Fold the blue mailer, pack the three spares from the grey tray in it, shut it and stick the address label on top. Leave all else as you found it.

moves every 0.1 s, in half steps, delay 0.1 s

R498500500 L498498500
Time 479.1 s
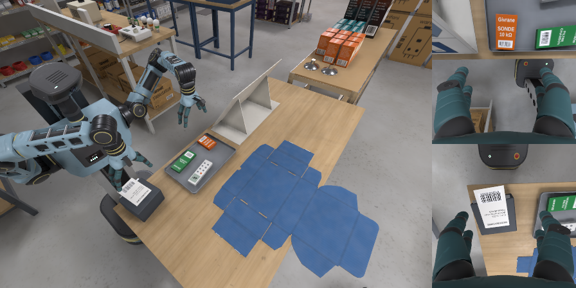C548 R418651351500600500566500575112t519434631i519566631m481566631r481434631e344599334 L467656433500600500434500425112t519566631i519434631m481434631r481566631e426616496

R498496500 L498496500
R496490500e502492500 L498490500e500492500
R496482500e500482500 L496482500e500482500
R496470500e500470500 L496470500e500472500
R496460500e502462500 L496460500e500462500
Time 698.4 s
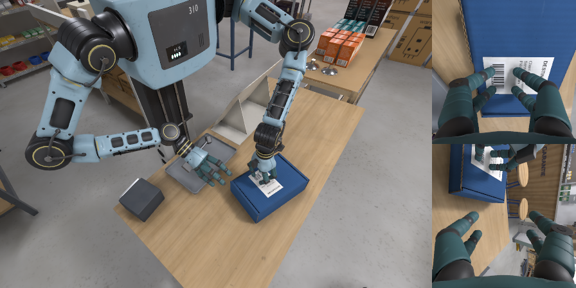C548 R498646340570557458539419456081t518452631i519548631m481549631r481451631e392593333 L538670356502600498553498415027t519522631i519478631m481479631r481521631e562568411

L500490504
L502462504t500508502i500492501m500491501r500510502
R500498500 L519438510t500522500i500480500m500479500r500524500e528454517
L540422519t500526500i500474500m500474500r500527499
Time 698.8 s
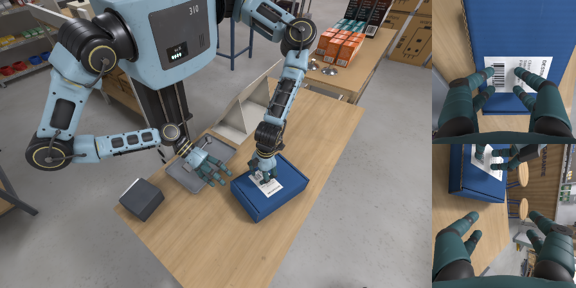C548 R498647339570557458540419456081t518452631i519548631m481549631r481451631e392593333 L539666356501600499553499415042t519530632i519472632m481471632r481530633e564565413

L569426534t500519498m500480499r500519498
L592434544t500509499i500488499
L609442548
L617444551r500501500
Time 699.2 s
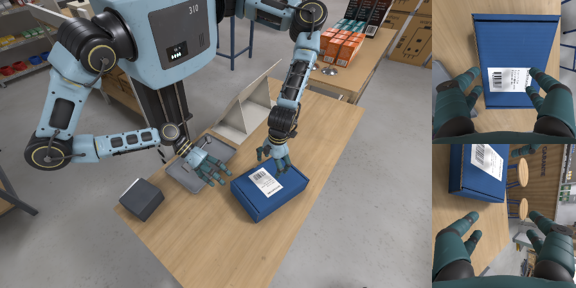C548 R498646339570557458539419456081t518452631i519548631m481549631r481451631e392593333 L551654362501600499553498415081t519549631i519452631m481452631r481548631e572556422

L619446549e534458574
L619446551e528460574
L617446551e522464573
L611448550e517474568
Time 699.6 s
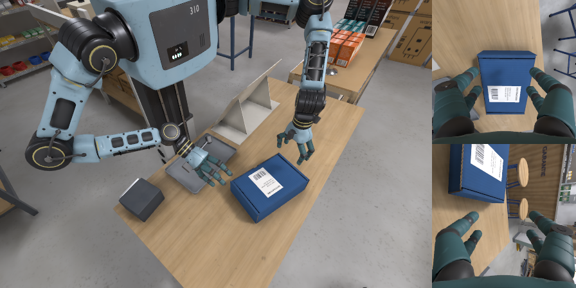C548 R498646339570557458539419456081t518452631i519548631m481549631r481451631e392593333 L571646370500600499553499415082t519549631i519451631m481451631r481549631e577550435

L580462537e509480543
Le504490521
hold
hold
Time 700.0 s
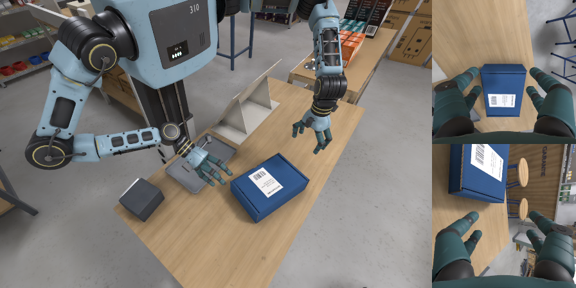C548 R498646339570557458540419456081t518452631i519548631m481549631r481451631e392593333 L581641374500600499553499415082t519549631i519451631m481451631r481549631e578547441

hold
hold
hold
hold
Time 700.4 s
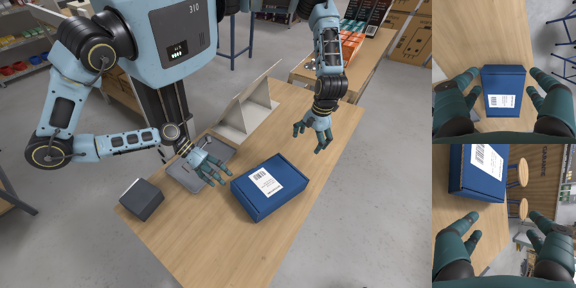C548 R498646339570557458539419456081t518452631i519548631m481549631r481451631e392592333 L581641374501600499553499415082t519549631i519451631m481451631r481549631e578547441

hold
hold
hold
hold
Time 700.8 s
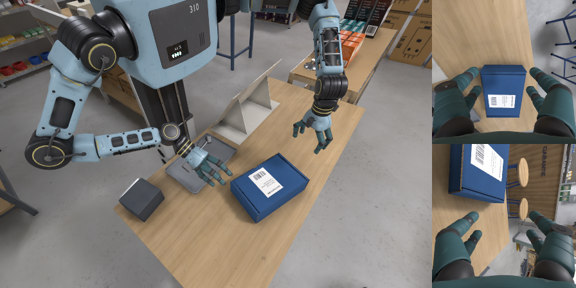C548 R498646339570557458540419456081t518452631i519548631m481549631r481451631e392592333 L581641374501600499553499415082t519549631i519451631m481451631r481549631e578547440

hold
hold
hold
hold
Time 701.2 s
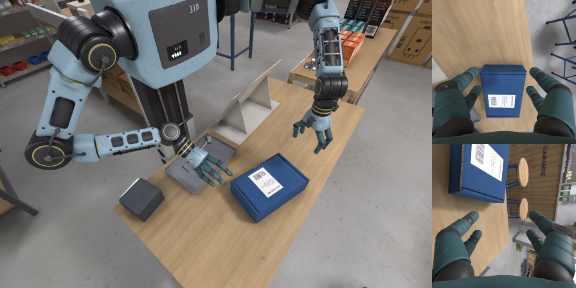C548 R498646339570557458540419456081t518452631i519548631m481549631r481451631e392592333 L581641374501600499553499415082t519549631i519451631m481451631r481549631e578547440

done
